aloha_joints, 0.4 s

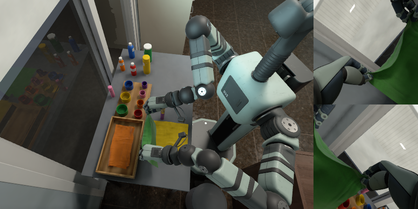R joints 139 -1 62 112 83 8 36, 512 -60 270, 31 -13 -94, 88 -34 33, 0, tips 13 39 102, 17 47 105, 3 47 104, -11 43 103. L joints 100 46 99 106 54 17 -63, 587 108 266, 29 -18 -94, -83 45 -34, 0, tips 13 -34 105, 18 -42 105, 5 -38 105, -10 -38 102. Torso joints 726. Base. Camera 613 289 971, -18 -47 -87, -94 34 1
[1.746, 0.811, 1.730, 1.847, 0.939, 0.301, -1.097, 0.00, 0.013, -0.034, 0.105, 0.018, -0.042, 0.105, 0.005, -0.038, 0.105, -0.010, -0.038, 0.102, 2.434, -0.011, 1.086, 1.949, 1.447, 0.140, 0.627, 0.00, 0.013, 0.039, 0.102, 0.017, 0.047, 0.105, 0.003, 0.047, 0.104, -0.011, 0.043, 0.103, 0.726, 0.000, 0.000, 0.000]

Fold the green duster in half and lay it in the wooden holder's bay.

[1.755, 0.820, 1.735, 1.875, 0.951, 0.308, -1.077, 0.00, 0.015, -0.056, 0.095, 0.016, -0.028, 0.099, 0.004, -0.032, 0.102, -0.010, -0.038, 0.102, 2.448, -0.008, 1.098, 1.975, 1.459, 0.132, 0.648, 0.00, 0.015, 0.050, 0.097, 0.017, 0.036, 0.101, 0.004, 0.045, 0.103, -0.011, 0.043, 0.103, 0.726, 0.025, 0.010, -0.044]
